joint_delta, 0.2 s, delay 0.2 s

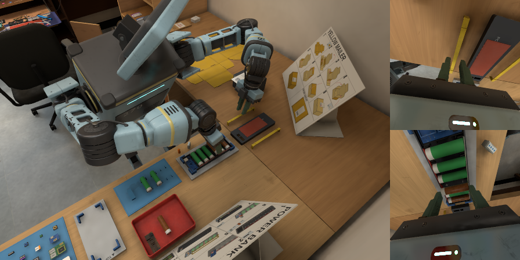R joints 142 4 -103 93 -71 64 0, 455 100 58, 2 24 -97, -100 9 0, 64. L joints 142 79 -102 125 -72 85 -49, 395 324 53, -3 -25 -97, 100 -9 -1, 22. Torso joints 324. Base. Camera 852 -282 802, -51 39 -77, 64 77 -4

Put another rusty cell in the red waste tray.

R511598514531516539438494
